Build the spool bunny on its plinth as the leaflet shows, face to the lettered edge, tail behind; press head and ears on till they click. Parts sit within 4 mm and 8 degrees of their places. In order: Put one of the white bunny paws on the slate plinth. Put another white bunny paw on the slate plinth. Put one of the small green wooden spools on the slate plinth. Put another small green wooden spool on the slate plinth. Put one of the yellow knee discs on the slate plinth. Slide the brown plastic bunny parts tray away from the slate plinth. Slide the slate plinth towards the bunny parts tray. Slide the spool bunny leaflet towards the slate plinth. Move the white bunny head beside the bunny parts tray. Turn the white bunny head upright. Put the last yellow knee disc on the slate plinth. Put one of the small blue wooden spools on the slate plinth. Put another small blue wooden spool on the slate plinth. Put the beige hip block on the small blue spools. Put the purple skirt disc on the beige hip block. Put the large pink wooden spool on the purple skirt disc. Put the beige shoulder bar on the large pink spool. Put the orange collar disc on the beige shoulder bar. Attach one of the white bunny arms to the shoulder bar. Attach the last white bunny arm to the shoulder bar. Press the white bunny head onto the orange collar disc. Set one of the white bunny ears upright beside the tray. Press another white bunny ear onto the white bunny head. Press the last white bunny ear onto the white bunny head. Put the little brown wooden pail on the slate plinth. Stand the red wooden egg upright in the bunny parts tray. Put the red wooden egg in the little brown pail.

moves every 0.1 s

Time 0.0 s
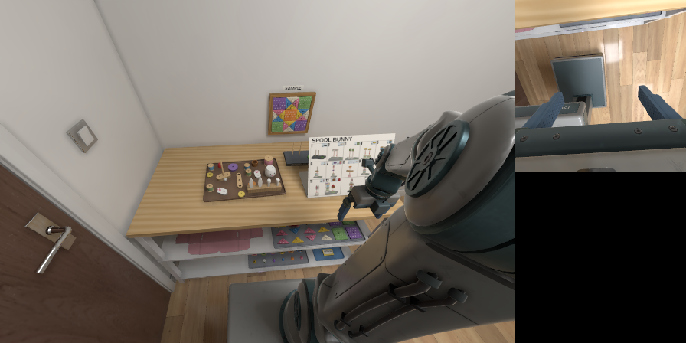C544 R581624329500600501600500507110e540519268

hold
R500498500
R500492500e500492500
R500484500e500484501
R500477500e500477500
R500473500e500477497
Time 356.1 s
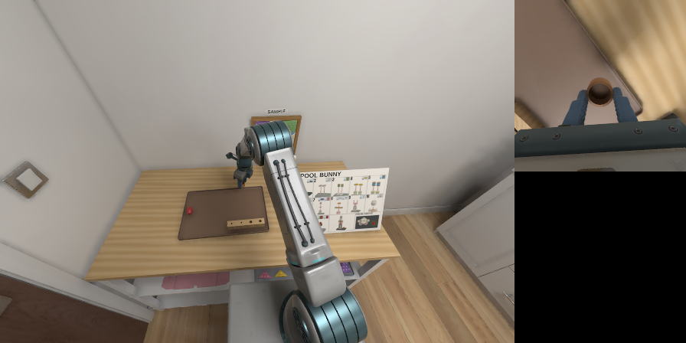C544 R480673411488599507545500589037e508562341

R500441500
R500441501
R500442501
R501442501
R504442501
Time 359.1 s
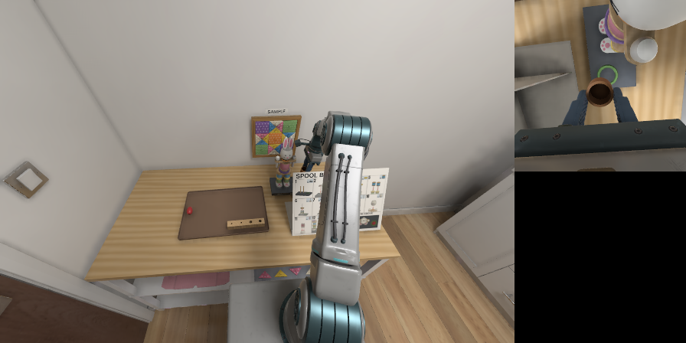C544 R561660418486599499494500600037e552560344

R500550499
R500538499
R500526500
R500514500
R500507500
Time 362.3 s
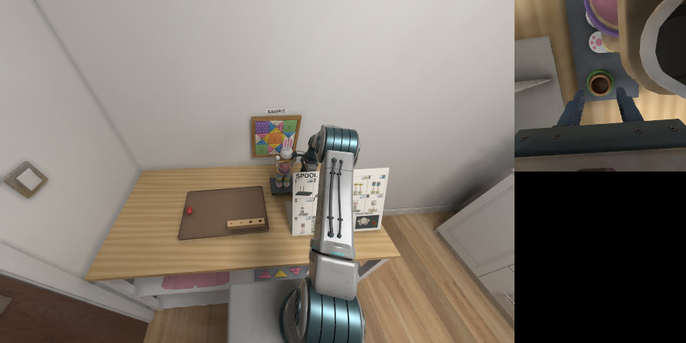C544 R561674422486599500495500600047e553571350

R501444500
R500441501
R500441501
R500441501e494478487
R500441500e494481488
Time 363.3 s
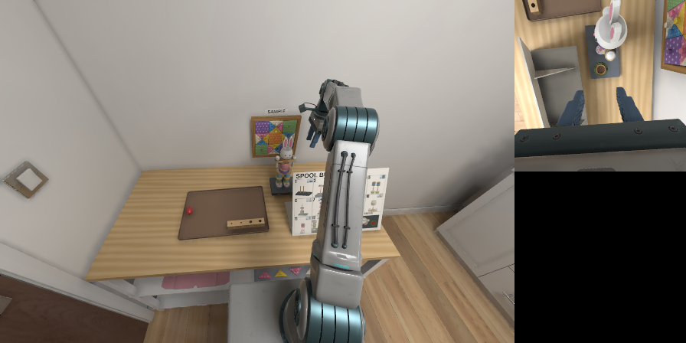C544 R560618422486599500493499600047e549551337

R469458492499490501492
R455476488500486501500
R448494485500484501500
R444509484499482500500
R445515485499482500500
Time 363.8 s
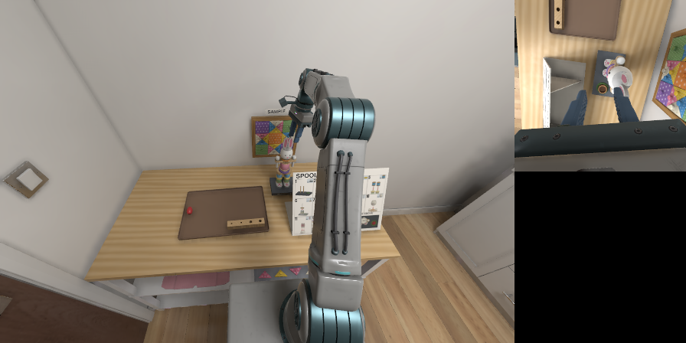C544 R536609415487599495467500594039e541544331

R446517485500482500500
R446517485500483501500
R446517485500483501500
R446518485500483501500
R446518484500483501500e478500499
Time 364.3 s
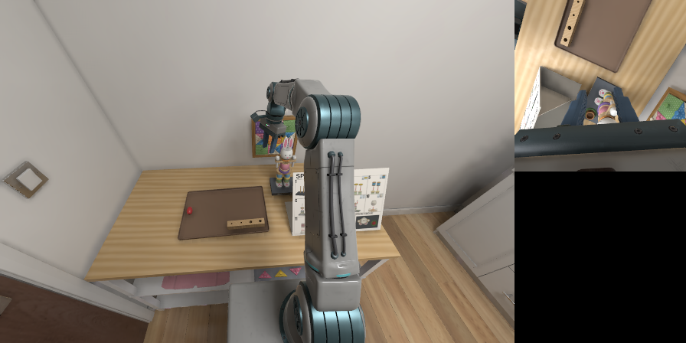C544 R509618407488599491440500580039e532541329

R446518484500483501500
R446518485500483500500
R446518485499483500500
R447518485499483500500
R446518485500483501500
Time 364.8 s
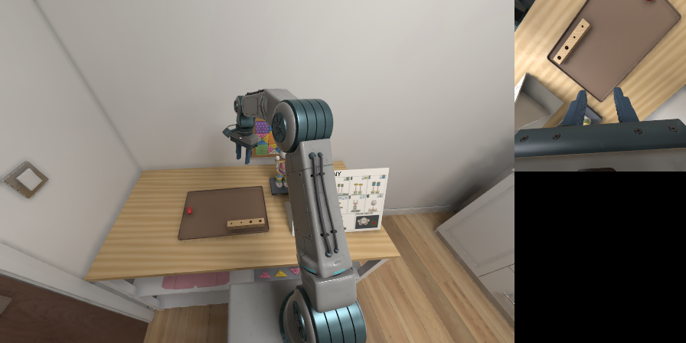C544 R482627400491599487419501559039e521544330

R447518485500482501500
R447517484500482501500
R447518485500483500500
R446518485500483500500
R446518485500483500500
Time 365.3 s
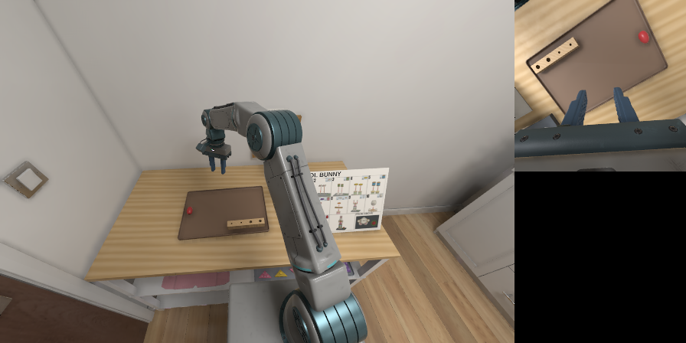C544 R455636392495599484405500532039e509551334

R447518485499483501500
R447517485499483501500
R447518485500483500500
R447521485500483500500
R450526486500484500500
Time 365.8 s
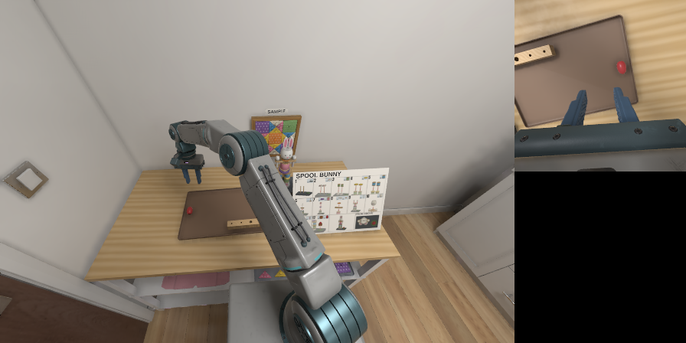C544 R431644385500599483400501506039e492565336

R457535488500486501500
R465543490500489501500
R476550493500492501500
R486554496500495500500
R495555498
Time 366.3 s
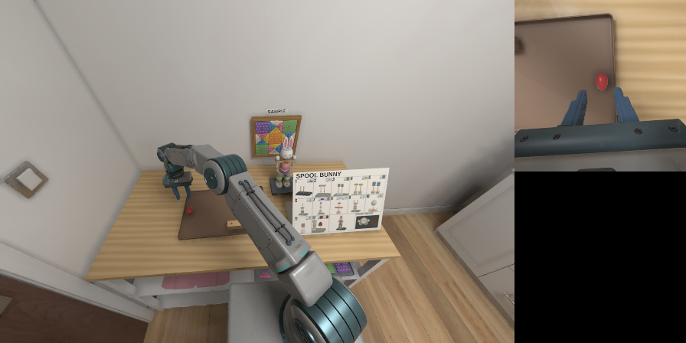C544 R415666381502598482401500488039e479585338

R498550499e490527502
R500538500
R500525500
R501514500
R501508500
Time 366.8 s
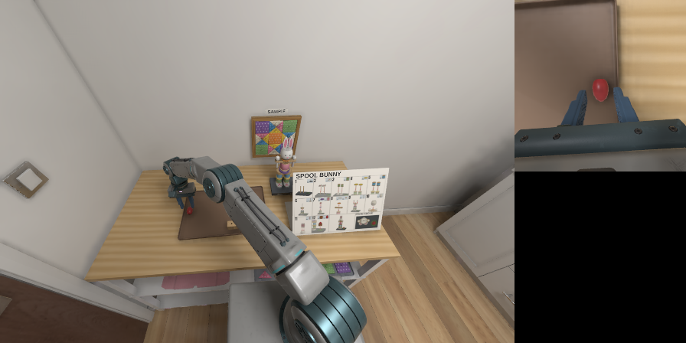C544 R414684381502598482401500487039e476595339

hold
hold
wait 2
R500500500
R500502500499500500500
R501505500497500500500
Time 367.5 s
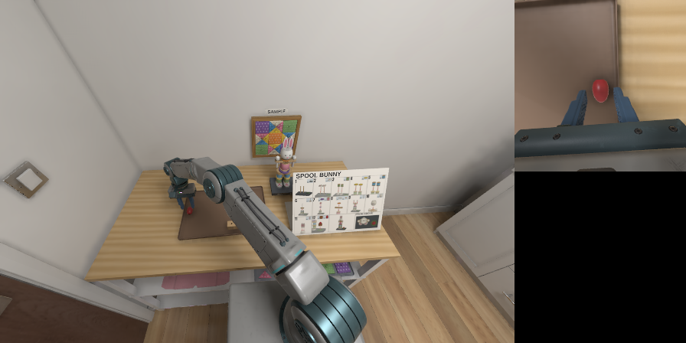C544 R414685381502598482401500487039e476596339

R501511501496501500500
R501517501496501500500
R500520500
R500517499
R500511499
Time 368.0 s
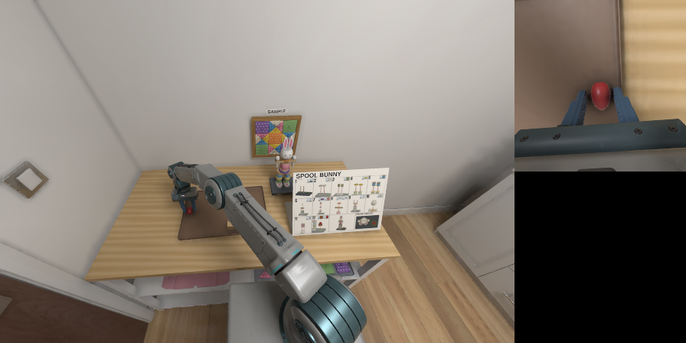C544 R415692381502597477401500488039e475605340

hold
hold
hold
R500500500500500500495
hold
R500500500500500500495
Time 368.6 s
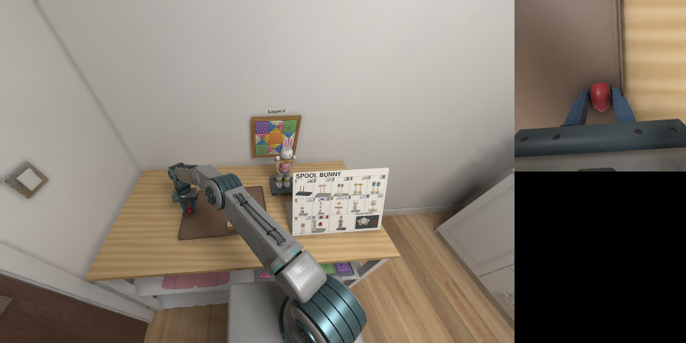C544 R415693381502597477401500488034e475606340

R500500500500500500495
R500500500500500500495
R501500500500500500495
hold
hold
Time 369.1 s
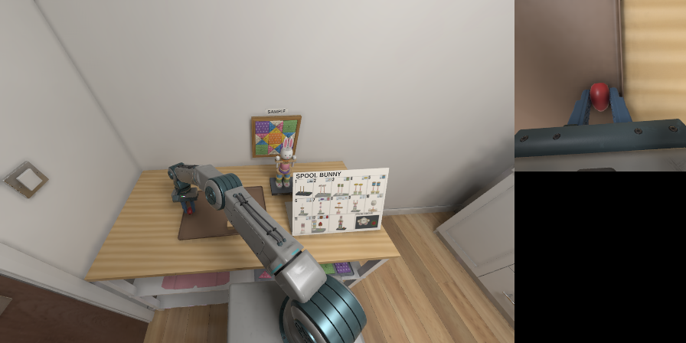C544 R415693381502597477401500488027e475606340

R500500500500500500495
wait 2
R500496500
R500492500
R500487500
R501485501
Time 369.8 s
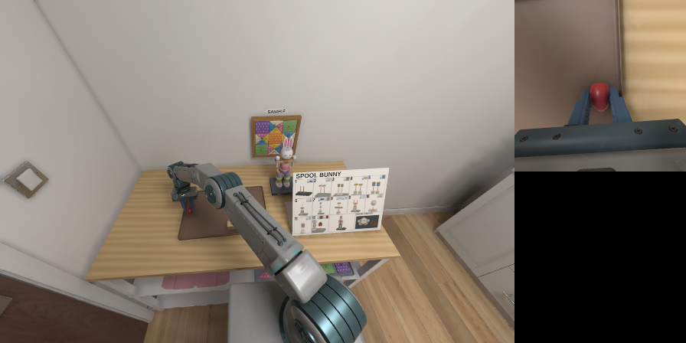C544 R415692381502597478401500488027e475604340

R504483502503504500500
R509484503507508500500
R514488505510512500500
R518495506512514500500
R520500507513515499500
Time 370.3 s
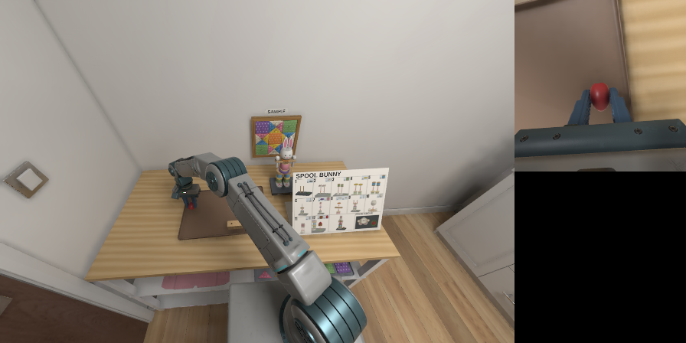C544 R419685383500599489400500503027e479587339

R520500507513515498500
R520499507513516498500
R520500507513516497500
R521499506513515496500
R521499506513515495500
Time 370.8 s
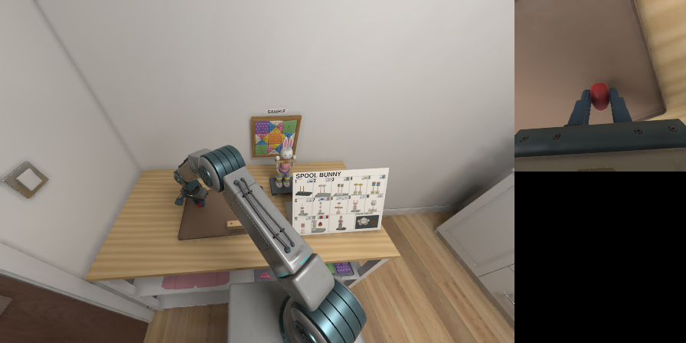C544 R429685386504599511405500530027e478574332

R522499506512516495500
R522499506512516494500
R522500506512515493500
R522499506512515493500
R522499505511516492500
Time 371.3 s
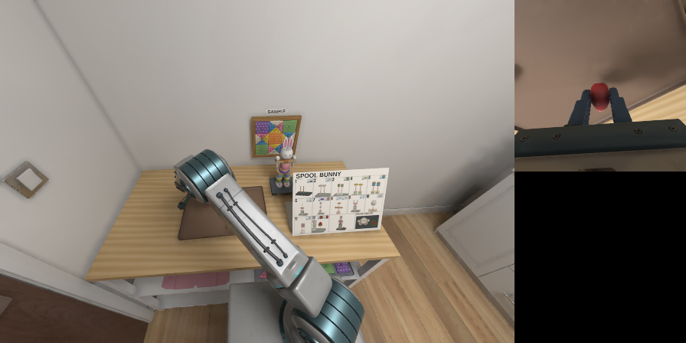C544 R440685389518594529416500555027e470572322

R523498505511516491500
R523499505510515491500
R523498504510515491500
R524498504509516490500
R523498503509516489500
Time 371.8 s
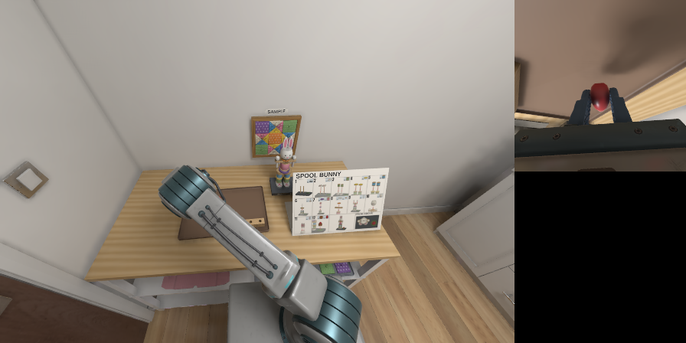C544 R452684392541584536434500575027e461577314

R523499503508516489500e485523493
R523498503507515489500
R523498502506515488500
R523498502506516488500
R523498501506516488500
